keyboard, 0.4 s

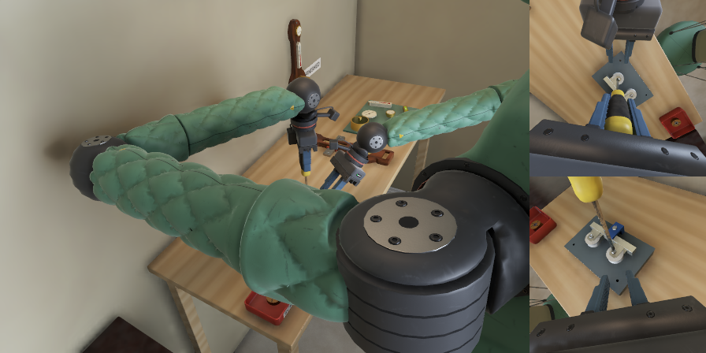R 112 776 905, -64 74 -20, -29 0 96, 30. L 49 650 887, 0 100 0, 9 0 -100, 29. Camera 848, -6 61 79, 99 10 0

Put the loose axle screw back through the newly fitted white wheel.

L> f1 w1 q46 x29
